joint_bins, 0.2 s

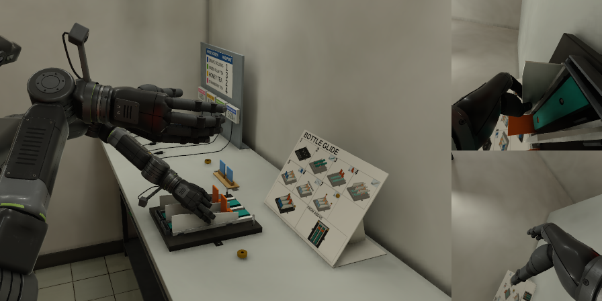R joints 97 58 -44 126 -134 91 -36, 470 -244 547, 83 54 -11, 54 -84 -8, 96, tips 15 -12 123, 21 106 124, 4 106 125, -13 107 122, -28 104 102. L joints 77 65 -101 108 17 -15 15, 535 237 58, 69 10 -72, -33 93 -18, 0, tips 12 -38 125, 24 -51 126, 5 -56 125, -10 -43 56, -22 -42 51. Torso joints 315. Base. Camera 425 -941 721, 13 93 -35, 99 -13 2

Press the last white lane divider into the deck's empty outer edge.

128 128 128 128 128 128 128 255 128 128 128 128 128 128 128 128 128 128 128 128 128 128 128 136 129 123 130 135 127 125 20 129 133 128 128 122 129 128 124 128 128 128 129 128 128 129 128 128 128 128
